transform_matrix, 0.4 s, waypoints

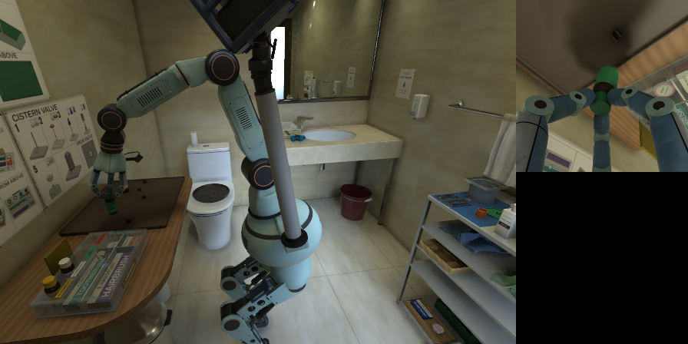R 467 81 137, 29 3 -96, -27 96 -5, 18, tips 0 -17 146, 14 8 146, -16 9 145. Base. Camera 72 838 516, -11 -90 -41, -99 13 -2
matrix: -0.919 -0.272 0.286 0.467 -0.274 0.961 0.035 0.081 -0.284 -0.046 -0.958 0.137; gripper: 0.018; thumb: 0.000 -0.017 0.146; index: 0.014 0.008 0.146; middle: -0.016 0.009 0.145
base: 0.000 0.000 0.000

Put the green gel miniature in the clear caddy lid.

matrix: -0.812 -0.532 0.240 0.490 -0.521 0.846 0.113 0.246 -0.264 -0.034 -0.964 0.141; gripper: 0.004; thumb: 0.000 -0.007 0.142; index: 0.002 0.001 0.139; middle: -0.005 0.002 0.140
